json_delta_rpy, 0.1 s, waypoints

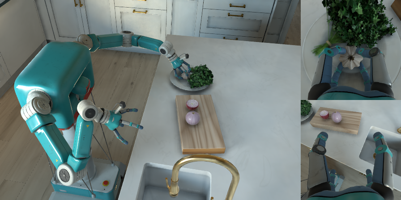R 461 -262 214, 69 32 -65, -12 -83 -55, 126, tips 0 -73 123, 72 0 124, 0 73 123, -73 0 123. L 650 394 36, 63 -11 -77, 40 -80 44, 45, tips 0 25 122, 25 0 122, 0 -33 123, -33 0 122. Camera 704 -1046 1105, -14 73 -67, 98 19 -1

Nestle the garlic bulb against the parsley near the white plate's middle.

{"right": {"position": {"x": 0.0, "y": 0.4, "z": -0.3}, "rotation": {"roll": 0.0, "pitch": 0.0, "yaw": 0.1}, "thumb": {"thumb_x": 0.0, "thumb_y": -0.1, "thumb_z": 0.0}, "index": {"index_x": 0.6, "index_y": 0.0, "index_z": -0.5}, "middle": {"middle_x": 0.0, "middle_y": 0.8, "middle_z": 0.2}, "ring": {"ring_x": -0.1, "ring_y": 0.0, "ring_z": -0.1}}, "left": {"position": {"x": 5.3, "y": -1.2, "z": 0.1}, "rotation": {"roll": 0.0, "pitch": -0.1, "yaw": 0.0}, "grip": 0.24, "thumb": {"thumb_x": 0.0, "thumb_y": -8.0, "thumb_z": -3.1}, "index": {"index_x": -11.8, "index_y": 4.0, "index_z": -4.2}, "middle": {"middle_x": 3.0, "middle_y": 16.2, "middle_z": -4.6}, "ring": {"ring_x": 17.1, "ring_y": 4.0, "ring_z": -4.6}}}
